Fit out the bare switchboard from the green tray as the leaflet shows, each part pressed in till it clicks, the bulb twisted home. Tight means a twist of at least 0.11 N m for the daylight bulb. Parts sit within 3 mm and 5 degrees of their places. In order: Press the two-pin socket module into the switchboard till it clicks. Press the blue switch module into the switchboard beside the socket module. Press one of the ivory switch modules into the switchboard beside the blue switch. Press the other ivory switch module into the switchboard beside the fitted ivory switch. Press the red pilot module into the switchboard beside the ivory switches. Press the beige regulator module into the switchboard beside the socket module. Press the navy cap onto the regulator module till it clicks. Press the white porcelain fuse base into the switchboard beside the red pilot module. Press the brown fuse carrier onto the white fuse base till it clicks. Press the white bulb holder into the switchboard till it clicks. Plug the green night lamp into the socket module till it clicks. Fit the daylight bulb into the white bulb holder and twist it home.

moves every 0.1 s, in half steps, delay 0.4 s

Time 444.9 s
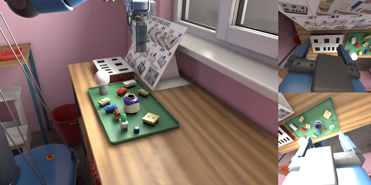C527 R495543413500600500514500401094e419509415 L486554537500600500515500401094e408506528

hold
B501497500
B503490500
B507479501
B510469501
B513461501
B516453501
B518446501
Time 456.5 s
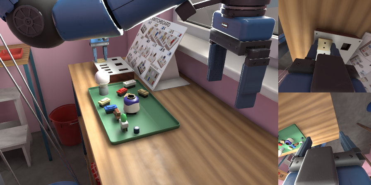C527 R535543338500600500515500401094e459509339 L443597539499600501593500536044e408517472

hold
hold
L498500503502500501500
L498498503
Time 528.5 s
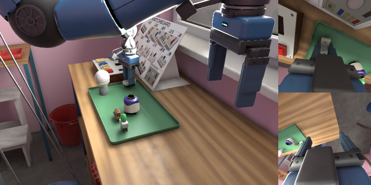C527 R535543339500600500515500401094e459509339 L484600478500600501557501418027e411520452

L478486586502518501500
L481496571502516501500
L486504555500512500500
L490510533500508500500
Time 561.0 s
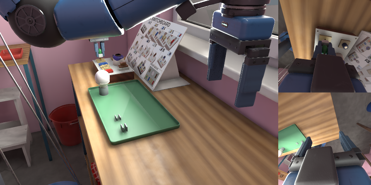C527 R535543339500600500515500401094e459509339 L443592539500600499593500536021e407518470

L500514500
L500516500
L500516500
L500518500
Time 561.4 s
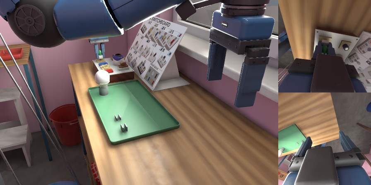C527 R535543339500600500515500401094e459509339 L443594539500600499593500536021e407518471

L500522500
L500524500
L500502503500500500500
L500502500
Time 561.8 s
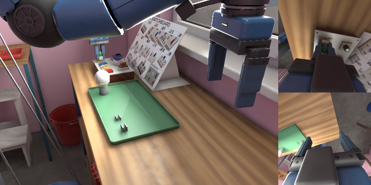C527 R535543339500600500515500401094e459509339 L443595539500600499593500536021e407518472

hold
hold
hold
hold
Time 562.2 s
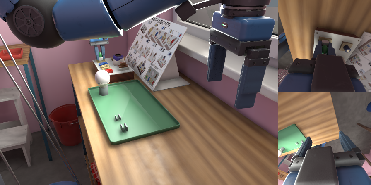C527 R535543339500600500515500401094e459509339 L443596539500600500593500536021e407518471

L500500500
L500496500
hold
hold
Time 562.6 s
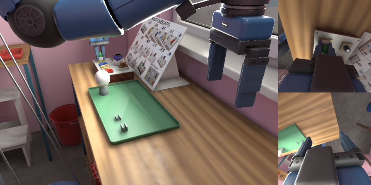C527 R535543339500600500515500401094e459509339 L443596539500600500593500536021e407518471

hold
L500496500500498500512
hold
hold
hold
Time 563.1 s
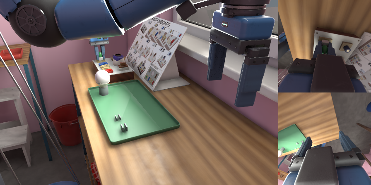C527 R535543339500600500515500401094e459509339 L443596539500600500593500536021e407518471

hold
hold
L500492500
L500478500
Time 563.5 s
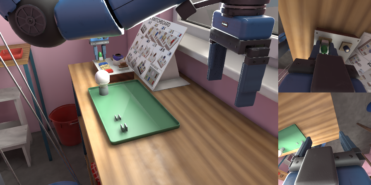C527 R535543339500600500515500401094e459509339 L443595540500600500593500536033e407518471

L500458493500502500540
L502434481500506500540
L507430455500514500540
L513444420500524500540
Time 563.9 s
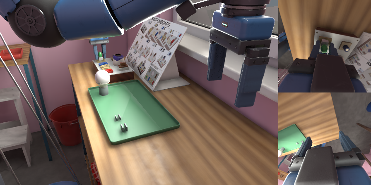C527 R535543339500600500515500401094e459509339 L443593540500600500593500536033e407518470

L517462395499530502540
L519476384499534502528
L519486382498536499500
L519492382498536499500
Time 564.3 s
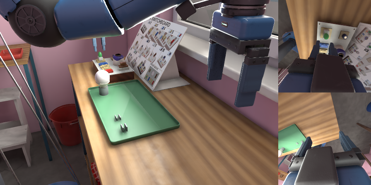C527 R535543339500600500515500401094e459509339 L445579530500600500597500526047e403521461

L519496382499536502500
L519498382499536502500
L518500383498534499500
L517504388498532499500
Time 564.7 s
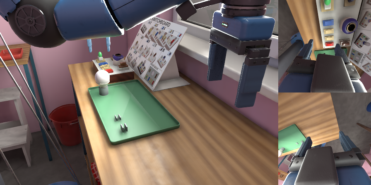C527 R535543339500600500515500401094e459509339 L450575504500600500600500500075e394522446

L516508399498530499500
L513512417498526499500
L510516440497518500500
L506520465497510500500
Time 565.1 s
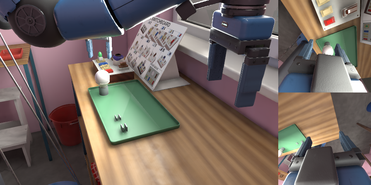C527 R535543339500600500515500401094e459509339 L454575478500600501597501474075e384522441

L503516482498506499500
hold
hold
hold
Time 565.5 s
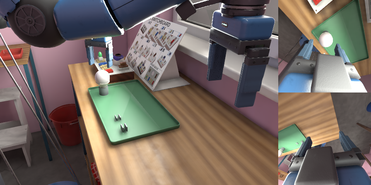C527 R535543339500600500515500401094e459509339 L456578465500600500592500461075e380521442

L500508500
L500518500
L501532498
L501542498
L500542500
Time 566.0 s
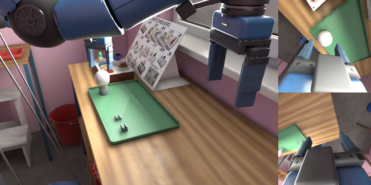C527 R535543339500600500515500401094e459509339 L456579464500600500591500459075e380521442

L500538500
L500530500
L500518500
L500508500
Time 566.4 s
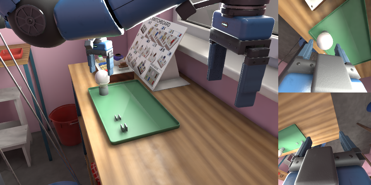C527 R535543339500600500515500401094e459509339 L457587464500600500591500459075e380521442

L500504500500500500495
L500502500
L500502500
L498502499500500500495
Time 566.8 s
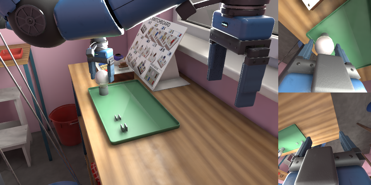C527 R535543339500600500515500401094e459509339 L457593464500600500591500459075e381521442

hold
L500500500500500500495
hold
L500498500500500500495
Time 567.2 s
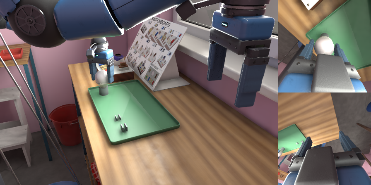C527 R535543339500600500515500401094e459509339 L457594464500600500591500459065e381521442

hold
L500500500500500500495
hold
hold
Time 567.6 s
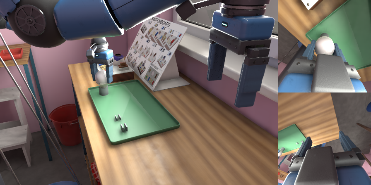C527 R535543339500600500515500401094e459509339 L457594464500600500591500459059e381521442

L499486502
L499468502
L498446499
L500428503500498500500
L506426532500490500500
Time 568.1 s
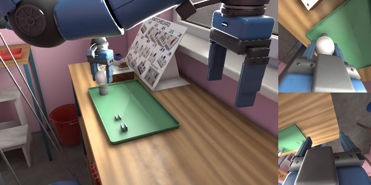C527 R535543339500600500515500401094e459509339 L457593464500600500591500459059e381521442

L513436562500482500500
L517452588499476502500
L520468603500472503500
L523476610502470501500
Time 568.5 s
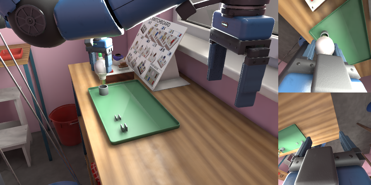C527 R535543339500600500515500401094e459509339 L457578467501600500593499462059e381521442

L521478611502468501500
L521480611502468501500
L521482608503470500500
L521486606501470498500
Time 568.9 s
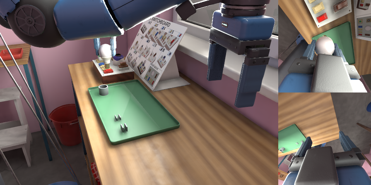C527 R535543339500600500515500401094e459509339 L461570488500600499598500482059e394522446

L518492599500472500500
L516498582502478501500
L512504564503482500500
L507510540501488498500
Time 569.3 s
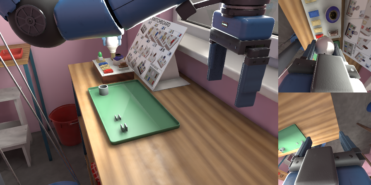C527 R535543339500600500515500401094e459509339 L466567512500600499600500506059e408520459

L504512521500494500500
L502508507
hold
hold
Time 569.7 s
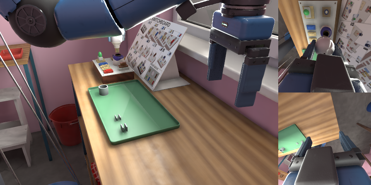C527 R535543339500600500515500401094e459509339 L468568527500600499598500520059e414517468

hold
hold
L498502499
L498504499
L498506499
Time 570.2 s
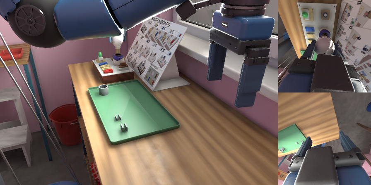C527 R535543339500600500515500401094e459509339 L469569527500600499598500521059e415517469

L500508500
L500510500
L500510500
L500510500
L500510500
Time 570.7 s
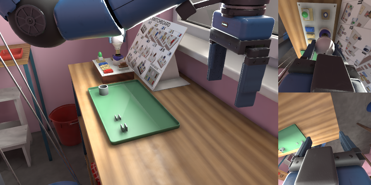C527 R535543339500600500515500401094e459509339 L468570527500600499598500521059e415517469

L500510500501500498500
L500510500
L499510502
L499510502
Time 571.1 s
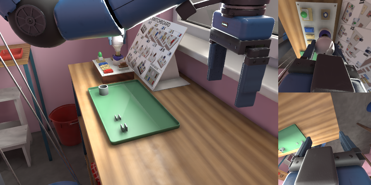C527 R535543339500600500515500401094e459509339 L469573527500600499598500521059e415517469

L500510500
L500510500
L498510499
L498514499
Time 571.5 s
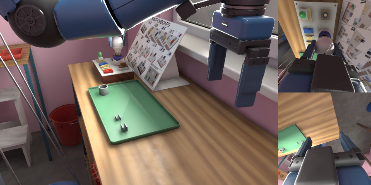C527 R535543339500600500515500401094e459509339 L468575527500600500598500521059e414517469

L500516500
L500500500
hold
hold
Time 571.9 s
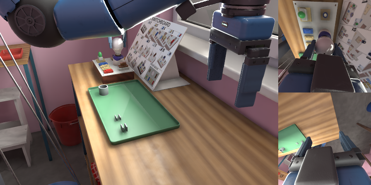C527 R535543339500600500515500401094e459509339 L469576527500600500598500521059e415517469

hold
hold
hold
L500504500
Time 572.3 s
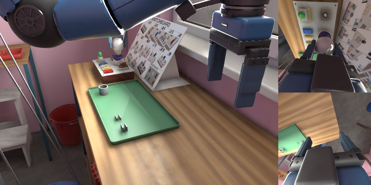C527 R535543339500600500515500401094e459509339 L469576527500600500598500521059e414517468

L498508499500502500500
L498508499500516500500
L498508499500534500500
L500508500500544500500
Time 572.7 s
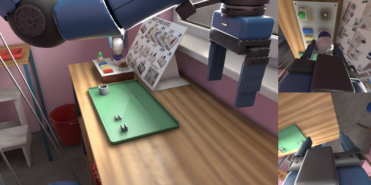C527 R535543339500600500515500401094e459509339 L469576527500600500598500521059e414517469

L500508500500546500500
L500508500500546500500
L500508500500546500500
L500508500500540500500
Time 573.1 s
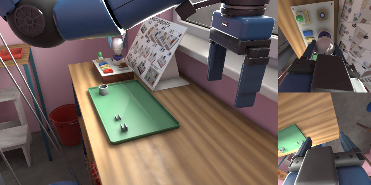C527 R535543339500600500515500401094e459509339 L469576527500600500600500499059e414517469

L500508500500534500500
L500508500500526500500
L500508500500520500500
L500508500500518500500
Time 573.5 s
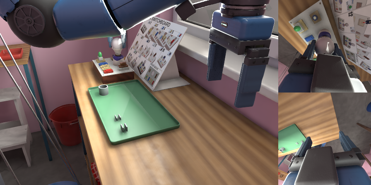C527 R535543339500600500515500401094e459509339 L468576527500600500594500467059e414517469

L500508500499516502500
L500506500499512502500
hold
hold
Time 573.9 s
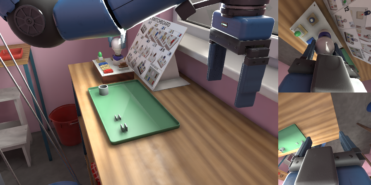C527 R535543339500600500515500401094e459509339 L468576527501600500589500455059e414517468

L502500501500500500500
hold
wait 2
L500500500
hold
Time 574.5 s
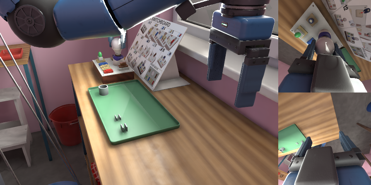C527 R535543339500600500515500401094e459509339 L468576527500600500588500453059e415517469

hold
hold
L500500500500500500517
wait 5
L500496500500502500500
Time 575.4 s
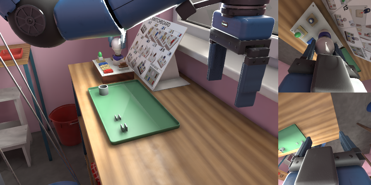C527 R535543339500600500515500401094e459509339 L468576528500600500588500453072e415517469

L498486499500506500500
L497470498500506500500
L490442490
L480420477
L460420457504500498500
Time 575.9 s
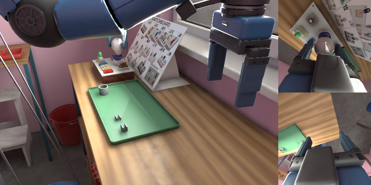C527 R535543339500600500515500401094e459509339 L469576528500600500588500452076e414517469

L445430441506500495500
L446444442509500492500
L456460452510500490500
L470482467506500495500
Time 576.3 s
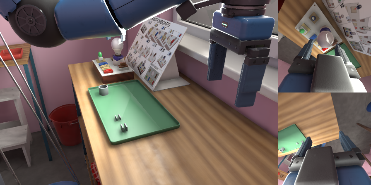C527 R535543339500600500515500401094e459509339 L465562524501600501587500450076e410519464

L483498482
L493502492
hold
hold
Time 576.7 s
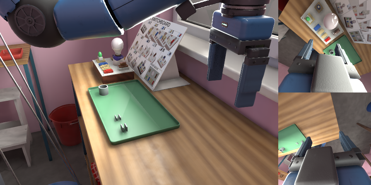C527 R535543339500600500515500401094e459509339 L455551512507599508586498450076e400522452

hold
hold
hold
hold
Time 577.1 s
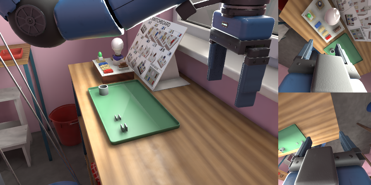C527 R535543339500600500515500401094e459509339 L453551511507599508586498450076e399522451

hold
hold
hold
hold
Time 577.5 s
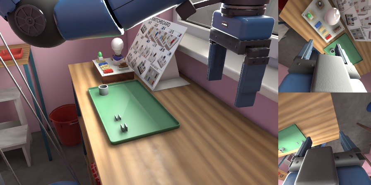C527 R535543339500600500515500401094e459509339 L453551511507599508586498450076e399522451

hold
hold
hold
hold
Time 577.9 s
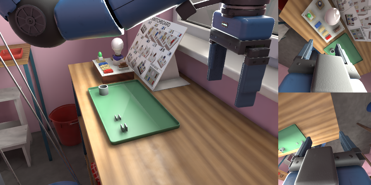C527 R535543339500600500515500401094e459509339 L453551511507599508586498450076e399522451

hold
hold
hold
hold
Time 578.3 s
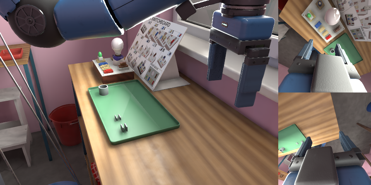C527 R535543339500600500515500401094e459509339 L453551511507599508586498450076e399522451

hold
hold
hold
hold
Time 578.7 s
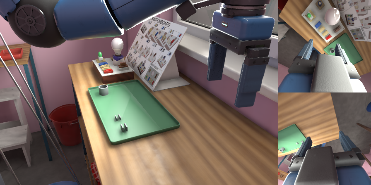C527 R535543339500600500515500401094e459509339 L453551511507599508586498450076e399522451

done
